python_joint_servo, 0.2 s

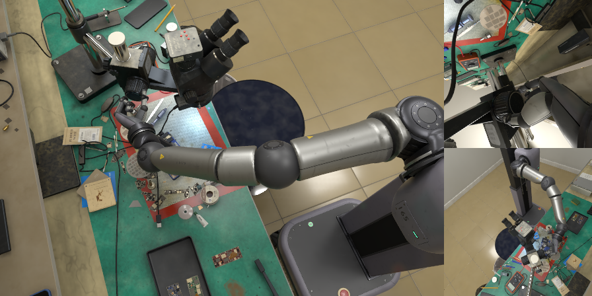R joints 95 1 -46 50 -51 -44 11, 565 -533 231, -45 -89 6, 81 -44 -38, 28, tips 10 12 104, 15 67 106, 5 38 52, -9 36 47. Torso joints 782. Camera 534 -1 1029, -14 -36 -92, -93 36 0
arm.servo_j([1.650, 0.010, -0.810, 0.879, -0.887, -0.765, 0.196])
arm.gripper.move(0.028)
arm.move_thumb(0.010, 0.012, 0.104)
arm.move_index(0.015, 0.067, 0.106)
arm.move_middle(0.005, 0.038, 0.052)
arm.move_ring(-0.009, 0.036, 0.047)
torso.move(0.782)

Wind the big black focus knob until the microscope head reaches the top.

arm.servo_j([1.536, -0.067, -1.016, 0.916, -0.874, -0.776, 0.832])
arm.gripper.move(0.014)
arm.move_thumb(0.019, 0.042, 0.096)
arm.move_index(0.016, 0.036, 0.096)
arm.move_middle(0.005, 0.037, 0.053)
arm.move_ring(-0.009, 0.035, 0.047)
